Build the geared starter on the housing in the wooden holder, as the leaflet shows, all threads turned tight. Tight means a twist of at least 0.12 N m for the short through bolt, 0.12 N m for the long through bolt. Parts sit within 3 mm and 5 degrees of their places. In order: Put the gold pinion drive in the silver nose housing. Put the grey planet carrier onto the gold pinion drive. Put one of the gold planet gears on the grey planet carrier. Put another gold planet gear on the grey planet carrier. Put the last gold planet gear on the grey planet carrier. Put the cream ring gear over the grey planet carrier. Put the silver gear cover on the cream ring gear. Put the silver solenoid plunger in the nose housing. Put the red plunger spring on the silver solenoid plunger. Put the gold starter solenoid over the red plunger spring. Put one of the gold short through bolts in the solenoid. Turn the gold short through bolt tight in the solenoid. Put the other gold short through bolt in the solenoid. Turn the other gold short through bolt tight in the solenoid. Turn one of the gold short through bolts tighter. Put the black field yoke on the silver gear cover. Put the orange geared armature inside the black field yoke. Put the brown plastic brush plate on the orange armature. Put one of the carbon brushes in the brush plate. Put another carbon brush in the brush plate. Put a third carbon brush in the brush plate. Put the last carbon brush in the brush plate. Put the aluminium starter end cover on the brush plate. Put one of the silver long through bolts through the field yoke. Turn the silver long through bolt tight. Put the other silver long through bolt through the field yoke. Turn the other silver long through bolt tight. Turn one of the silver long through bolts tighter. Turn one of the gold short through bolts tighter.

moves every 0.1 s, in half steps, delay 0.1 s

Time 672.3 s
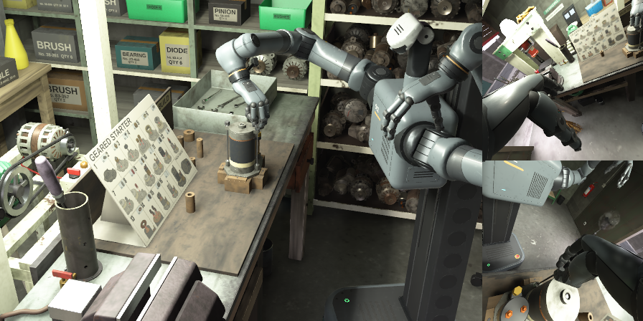C530 R513713665503600497556496418008t517536624i525559625m506561625r487540566e555676748 L594656546500600500600500508096t517513622i529394623m506393625r482393621e659686535

R502498500500540502500t503526488i499483494m500486494
R502498498500554502500r500500497
R502498498498560500500t505525489r500500497
R500496498498560500500r500500497
R498496498500558500500t509526489i499487495r500500497
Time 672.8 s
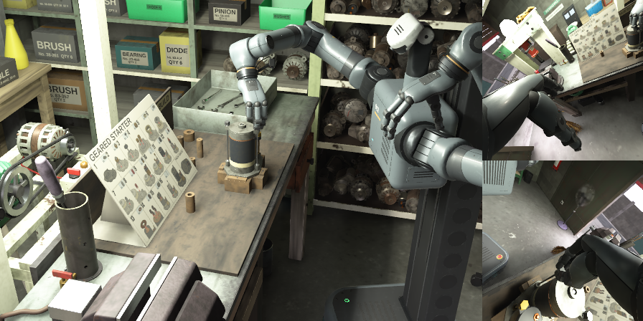C530 R514713665501600496518496402004t512537623i524555624m506559624r487540562e562674755 L595655546500600500600500508096t517513622i529394623m506393625r482393621e659686535

R498498498500560502500
R496498498498560502500t512527489i499490496m500487494r500501497e542478522
R496498498498560500500
R494498499500560500500t506526488m500483492
R494498499500560500500t505525489i499493497m500483492r500501499
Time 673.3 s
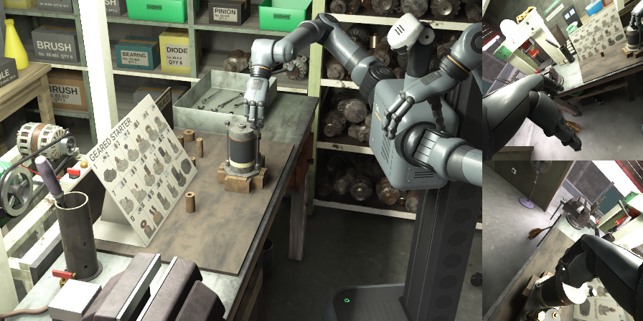C530 R515712665499600497460496408000t516538623i524547622m506561625r487541558e574669763 L595656546500600500600500508096t517513622i529394623m506393625r482393621e659686535

R494498501500554502500
R492498501500544502500
R492500501500528500500t508526489i500496498r500501499
hold
Rt509527488m500481490 L496500500
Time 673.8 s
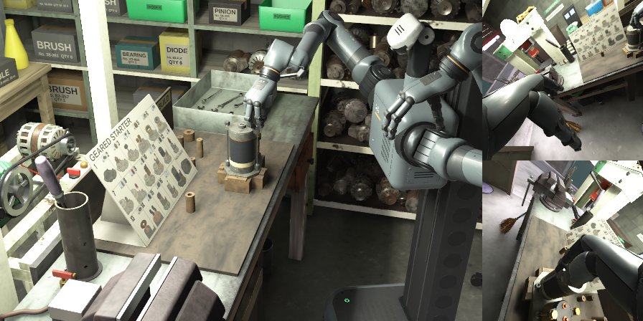C530 R515712664498600497434496425000t515537623i523545621m506562626r487542557e576668763 L595656546500600500600500508096t517513622i529394623m506393625r482393621e659686535

hold
Rt506521492i500498499m500485493
Rt502507498i500499500m500495498
Rt499500500i500501500m500501500
Rt500499500i500502500m500501500
Rt500499500i500503500m500502500
Rt500499500i500504501m500502500
Rt501495500i501510502m500505500r500499502
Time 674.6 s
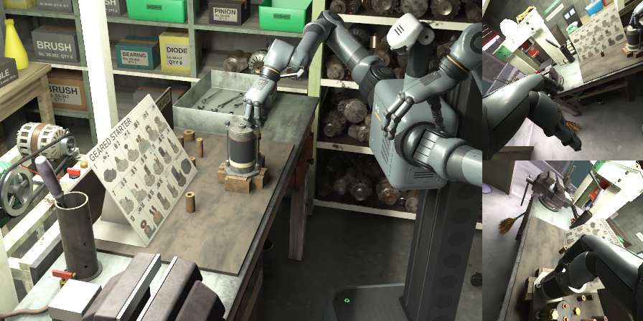C530 R515712664498600497434496425005t514534624i523545620m506564626r486543556e576668763 L595656546500600500600500508096t517513622i529394623m506393625r482393621e659686535

Ri501513502m500504499r500499505
Rt502496500i502522504m500501499r500498507
Ri502524505m500497499r500498506
R496500502i502519504r500499505
R500486502i500503502
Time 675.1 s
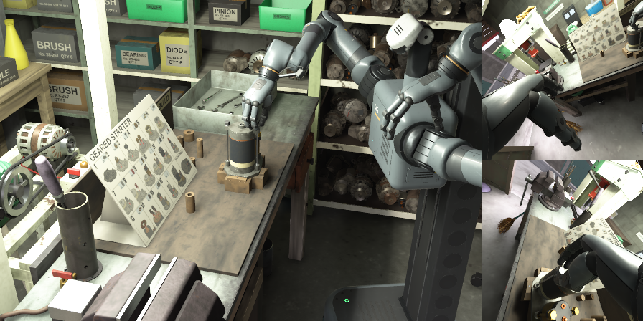C530 R514712664498600497433496426022t516529624i525568624m506566625r487540564e576668763 L594656546500600500600500508096t517513622i529394623m506393625r482393621e659686535

R502474500i500495500r500500502
R502480500i499492499
R500492500r500500501
hold
hold
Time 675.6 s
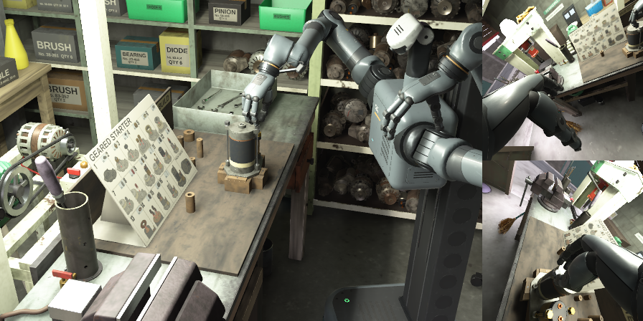C530 R514709664497600497433496426020t516529624i525565625m506565625r487540566e576667763 L594656546500600500600500508096t517513622i529394623m506393625r482393621e659686535

hold
R500490500500484500500
R498480500500466500500
R498482500500448500500
R498490500500438500500e481502488
R498494502500434500500
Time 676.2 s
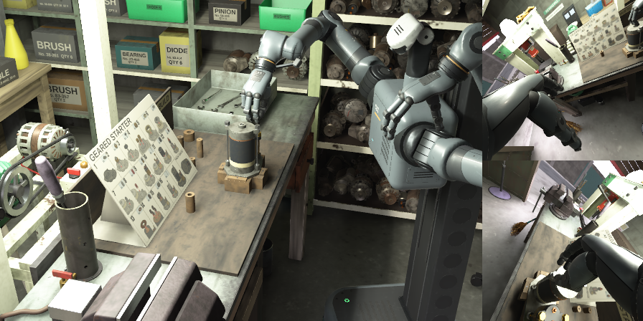C530 R514706664498600497452496412020t516529624i525565625m506565625r487540567e575668762 L594656546500600500600500508096t517513622i529394623m506393625r482393621e659686535

R498494500500434500500
R498498500500434500500
R498500500500434500500
R498500502502434500500e452512462
R498502502502432500500
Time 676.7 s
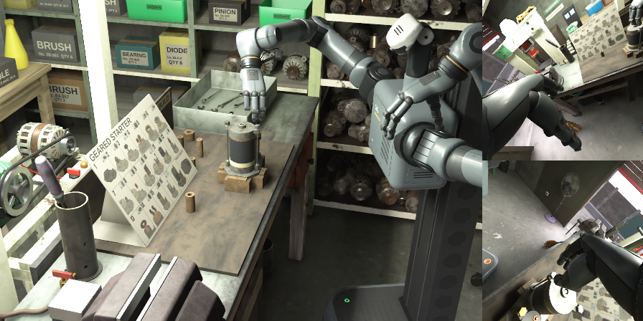C530 R514705665501600496511496401020t516529624i525565625m506565625r487540567e565671756 L594656546500600500600500508096t517513622i529394623m506393625r482393621e659686535

R498504500500434500500
R498508500500436500500
R498516500500446500500e466510457
R498520500502460500500
R500512500502478502500
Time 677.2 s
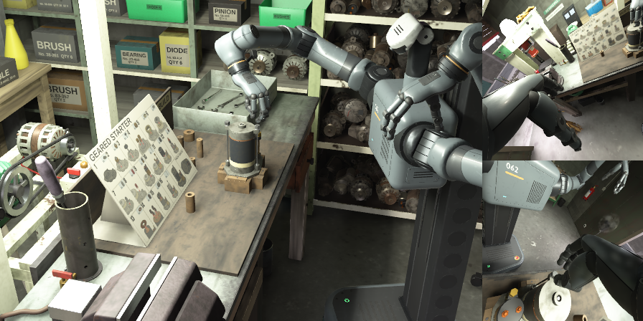C530 R513706665503600497564495423020t516529624i525565625m506565625r487540567e553675745 L594656546500600500600500508096t517513622i529394623m506393625r482393621e659686535

hold
R500500502500500500500
hold
R500500500
hold
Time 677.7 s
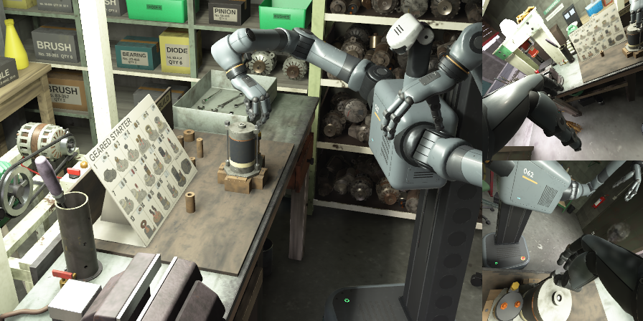C530 R513708665503600498571496430020t516529624i525565625m506565625r487540567e551676743 L594656546500600500600500508096t517513622i529394623m506393625r482393621e659686535

hold
hold
R500508500
R500518500
R500522502
R500520502
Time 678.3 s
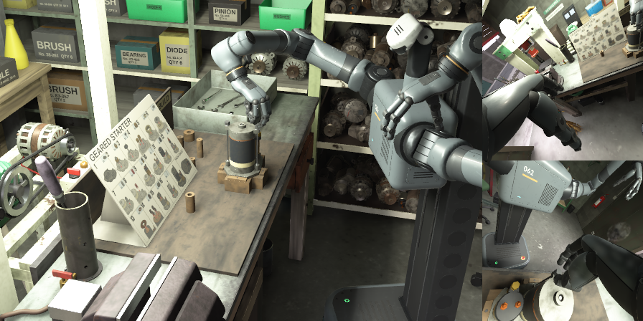C530 R513710665503600498571496430020t516529624i525565625m506565625r487540567e551676743 L594656546500600500600500508096t517513622i529394623m506393625r482393621e659686535

hold
R500504500
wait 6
Rt500503500i500497500m500497500
Rt500505500i500495500m500495500
Rt500506500m500495500
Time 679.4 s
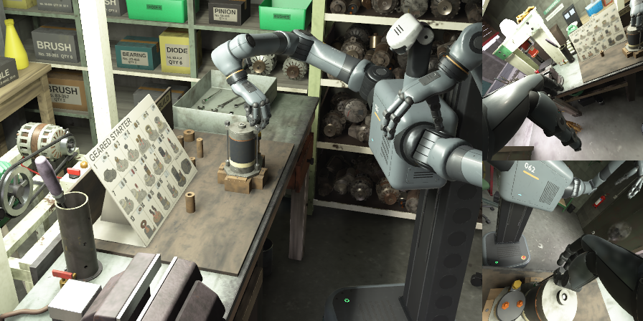C530 R513712665503600498571496430018t517530624i525564625m506563625r487540567e551677743 L594656546500600500600500508096t517513622i529394623m506393625r482393621e659686535

Rt500506500i500495500m500495500
Rt500506500i500495500m500500499
Rt500506500i499495500
Rt501506498i500497499m500496499
Rt502516494i499493497m500490497r500501498
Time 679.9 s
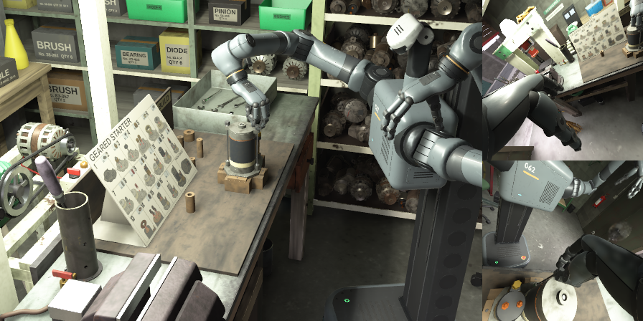C530 R513712665503600498571496430009t516535625i524558625m506561624r487540567e551677743 L594656546500600500600500508096t517513622i529394623m506393625r482393621e659686535

Rt503525489i499488495m500486495r500500497
Rt503520492i499490496m500489495
Rt502518493i499491497m500490496r500500497
Rr500500497
Rr500500497
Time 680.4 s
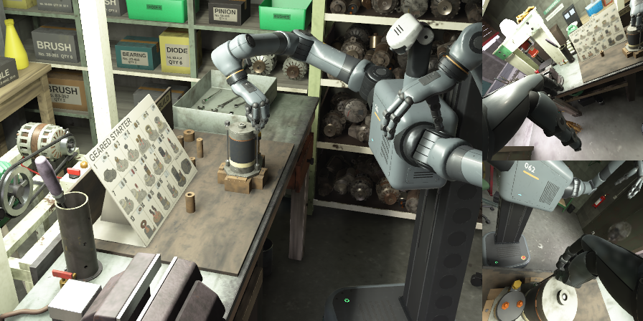C530 R513713665503600498571496430005t517537624i524557625m506559625r487540563e551677743 L594656546500600500600500508096t517513622i529394623m506393625r482393621e659686535

hold
R500500500500502500500r500500497
R500500500500512500500
R500498500500524500500
R502498500500540500500m500491496r500501498
R502498500500554500500e536484541
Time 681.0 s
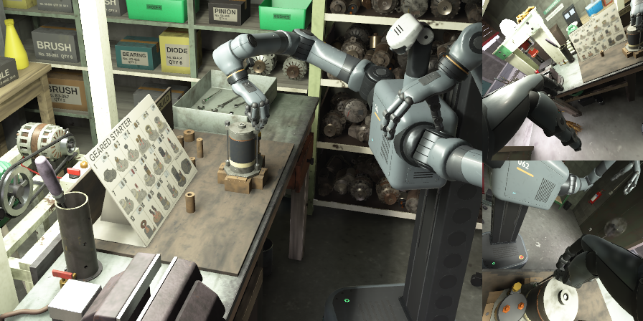C530 R513713665503600498562496421005t516537623i524557625m506559625r487540558e554677748 L594656546500600500600500508096t517513622i529394623m506393625r482393621e659686535

R502498498500558500500
R502498498500558502500t505518493r500501499
R500498498498560502500t507521492i499492496m500489495r500502499
R500498498498560500500t508524490i499492496m500488494e545480534
R498498498498560500500t510526489i499491496m500486493
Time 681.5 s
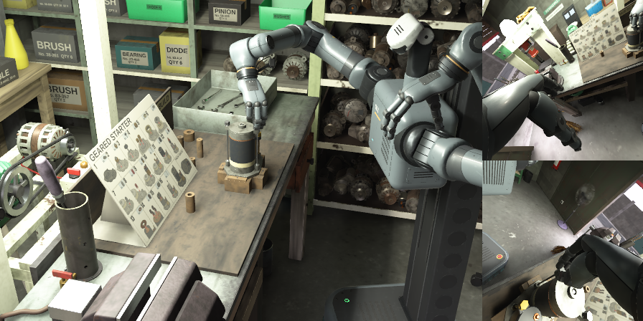C530 R514713665501600497518497402004t512537623i524555624m506559625r487542556e563674756 L594655546500600500600500508096t517513622i529394623m506393625r482393621e659686535

R498496498500560502500i499493497
R496496498500560502500t513526489
R496496498500558500500
R496496498500554500500
R496496498500544500500t515526488m500485492
